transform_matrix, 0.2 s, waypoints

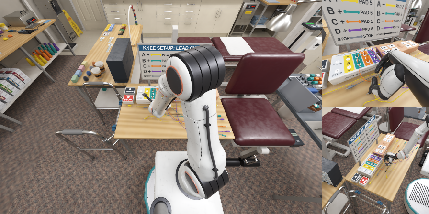R 573 194 114, 31 38 -87, 73 -68 -3, 6, tips 25 47 154, 25 87 156, 9 62 105, -14 57 93, -30 55 84. Base. Head 0 54. Camera 14 158 864, 58 0 -81, 0 -100 0
matrix: 0.603 0.734 0.312 0.573 0.631 -0.679 0.375 0.194 0.487 -0.029 -0.873 0.114; gripper: 0.006; thumb: 0.025 0.047 0.154; index: 0.025 0.087 0.156; middle: 0.009 0.062 0.105; ring: -0.014 0.057 0.093; little: -0.030 0.055 0.084
base: 0.000 0.000 0.000
head: 0.001 0.951

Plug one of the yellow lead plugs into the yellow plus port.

matrix: 0.671 0.658 0.341 0.582 0.569 -0.752 0.333 0.200 0.475 -0.029 -0.879 0.112; gripper: 0.008; thumb: 0.024 0.046 0.154; index: 0.025 0.088 0.156; middle: 0.009 0.062 0.106; ring: -0.014 0.058 0.094; little: -0.029 0.055 0.084
